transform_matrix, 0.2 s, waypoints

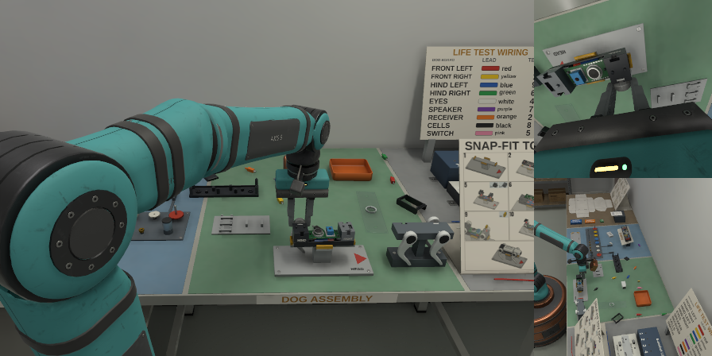R 527 -108 96, 0 0 -100, -31 95 1, 27. Camera -208 -238 616, 84 24 -48, 27 -96 0
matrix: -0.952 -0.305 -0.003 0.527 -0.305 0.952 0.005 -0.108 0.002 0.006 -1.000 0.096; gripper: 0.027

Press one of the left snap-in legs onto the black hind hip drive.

matrix: -0.952 -0.306 -0.006 0.527 -0.306 0.952 -0.001 -0.109 0.006 0.001 -1.000 0.097; gripper: 0.017
